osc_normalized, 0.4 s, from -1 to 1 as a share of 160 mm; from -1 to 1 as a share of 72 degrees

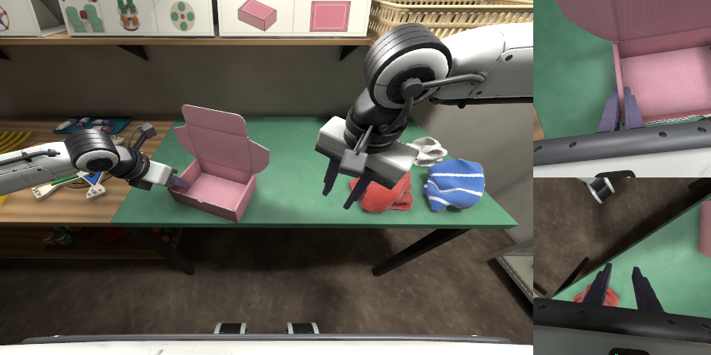R 376 -157 961, 10 -8 -99, 68 73 1, 40. L 508 267 843, 44 -17 -88, -34 -94 1, 9. Base. Head 0 49. Camera 148 0 1279, 66 0 -75, 0 -100 0

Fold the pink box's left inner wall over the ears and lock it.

[-0.013, -0.025, 0.010, -0.002, -0.003, -0.015, 0.38, 0.232, 0.499, 0.001, 0.003, -0.001, -0.151, 0.94, 0.000, 0.000, 0.000, 0.000, 0.000]
